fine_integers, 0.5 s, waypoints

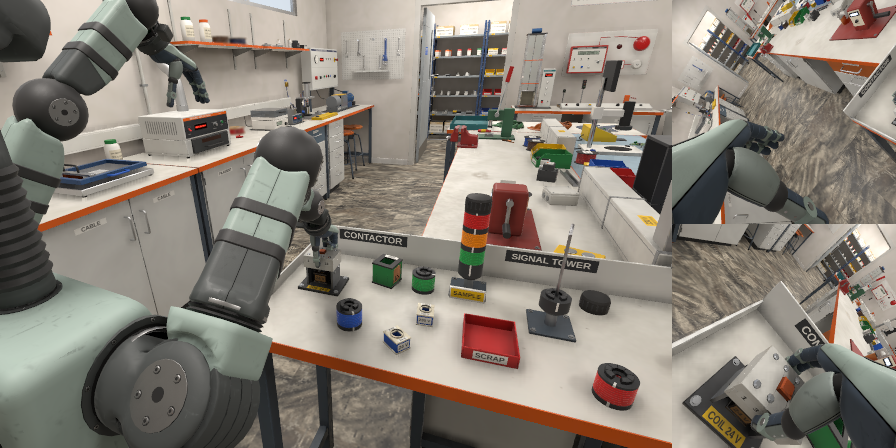R 627 -59 80, 0 1 -100, 100 8 0, 52, tips 13 8 104, 20 72 105, 5 72 105, -8 34 55. L 524 201 462, 0 0 -100, -100 0 0, 81, tips 13 10 103, 18 -89 104, 3 -89 105, -11 -90 102. Base. Camera -110 -464 521, 83 41 -39, 43 -90 -3
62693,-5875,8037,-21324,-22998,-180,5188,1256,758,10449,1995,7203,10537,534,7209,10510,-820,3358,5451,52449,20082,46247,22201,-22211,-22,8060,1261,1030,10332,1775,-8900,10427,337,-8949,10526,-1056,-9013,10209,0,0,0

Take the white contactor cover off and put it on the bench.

62660,-5883,10199,-21330,-23051,-90,3608,1945,6354,7676,1772,4145,9834,441,4095,9406,-818,3359,5097,52522,20102,46231,22206,-22216,-15,8060,1261,1030,10331,1775,-8900,10427,337,-8949,10526,-1056,-9013,10209,0,8,0
